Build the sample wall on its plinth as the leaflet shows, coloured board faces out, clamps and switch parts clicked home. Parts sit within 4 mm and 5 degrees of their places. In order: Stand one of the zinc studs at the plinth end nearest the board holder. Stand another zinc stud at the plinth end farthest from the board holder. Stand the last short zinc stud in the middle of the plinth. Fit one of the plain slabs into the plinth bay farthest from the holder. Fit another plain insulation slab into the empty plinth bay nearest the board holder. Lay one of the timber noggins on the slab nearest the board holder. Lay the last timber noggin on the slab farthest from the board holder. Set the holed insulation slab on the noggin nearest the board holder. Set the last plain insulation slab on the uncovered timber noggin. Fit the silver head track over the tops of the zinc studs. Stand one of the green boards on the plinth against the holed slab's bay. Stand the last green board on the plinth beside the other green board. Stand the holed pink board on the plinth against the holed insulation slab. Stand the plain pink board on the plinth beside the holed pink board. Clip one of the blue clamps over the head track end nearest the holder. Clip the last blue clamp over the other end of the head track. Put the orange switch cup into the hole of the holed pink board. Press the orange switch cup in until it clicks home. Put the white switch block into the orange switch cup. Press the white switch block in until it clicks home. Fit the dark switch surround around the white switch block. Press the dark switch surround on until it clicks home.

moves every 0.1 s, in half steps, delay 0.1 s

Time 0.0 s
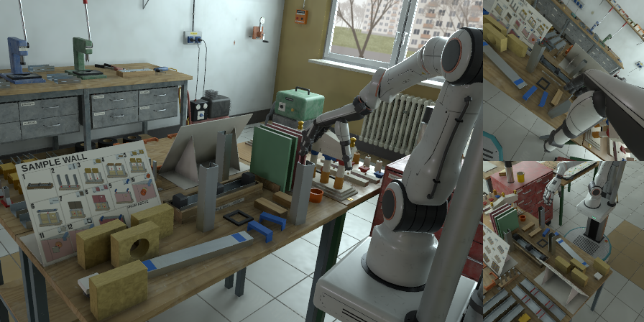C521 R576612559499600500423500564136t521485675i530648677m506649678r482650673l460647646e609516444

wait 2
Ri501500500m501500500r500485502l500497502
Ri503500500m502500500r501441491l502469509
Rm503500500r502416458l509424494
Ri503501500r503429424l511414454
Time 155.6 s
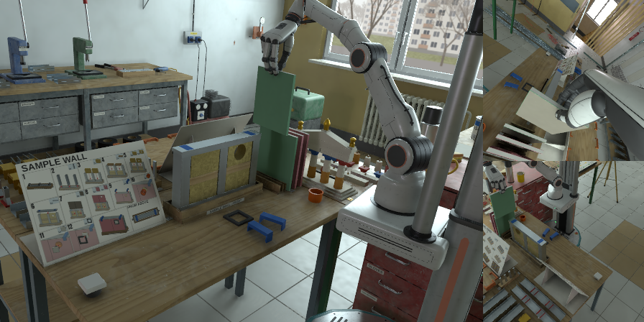C521 R539561664499600499423499436007t522554677i534582678m509582678r486560580l469559572e611538608

R488448502500536500500
R487452505500536502500
R485454505502538502500
R481456506502538502500
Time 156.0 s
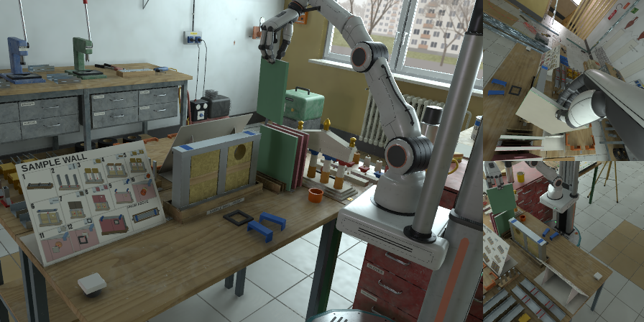C521 R536551665500600498409499459007t522554677i534582678m509582678r486560580l469559572e611537607

R473458508502538502500
R465468509502536502500
R462482512502536502500
R460492513502536502500
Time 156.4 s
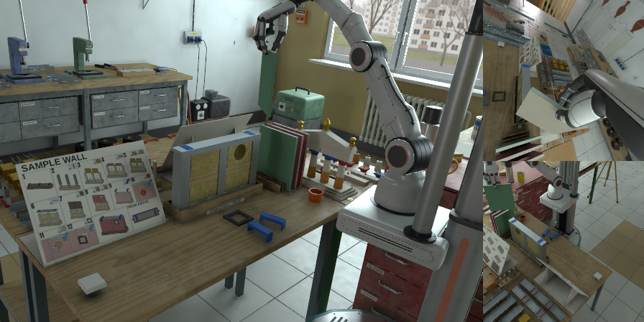C521 R529545667500600498401500486007t522554677i534582678m509582678r486560580l469559572e610537606

R458502513502536502500
R455508512502538502500
R457510509502538502500
R456508503505536503500
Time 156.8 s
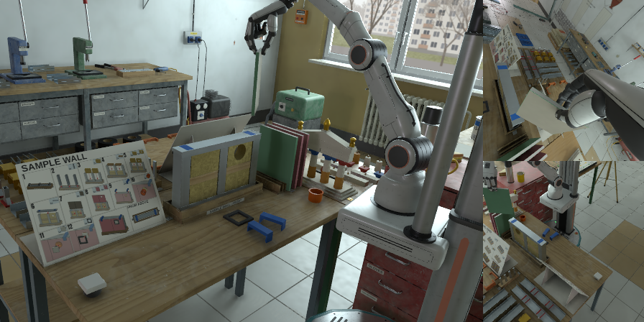C521 R520546670500600498401501515007t522554677i534582678m509581678r486560580l469559572e608535601

R456508497505536503500
R457504489504538501500
R459502480504538501500
R465498471502536502500
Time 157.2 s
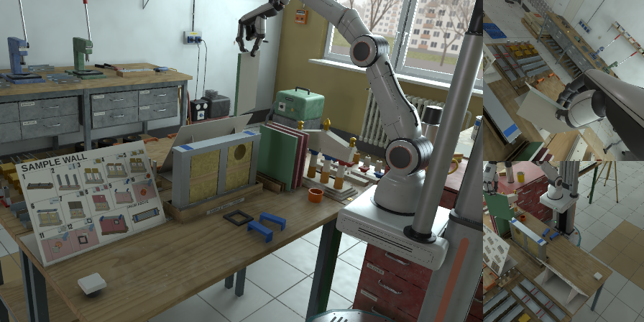C521 R510549669500600498409501542007t522554677i534582678m509581678r486560580l469559572e607531594

R473490461502536502500i497487495r500502499
R479490451504534501500
R482494434502530500500
R484516426502524500500
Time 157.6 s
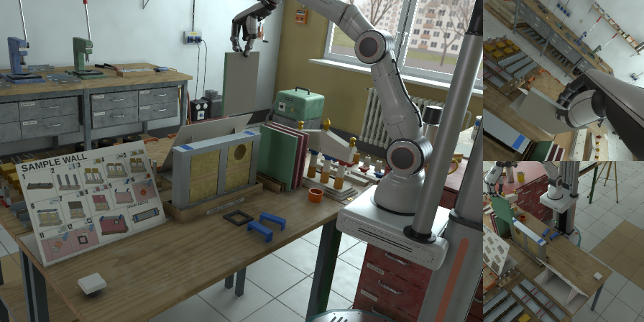C521 R504549659499600499424500565007t522554677i534582678m509581678r486561579l469559572e607527585

R488554435
R494584452
R498598470
R499598478
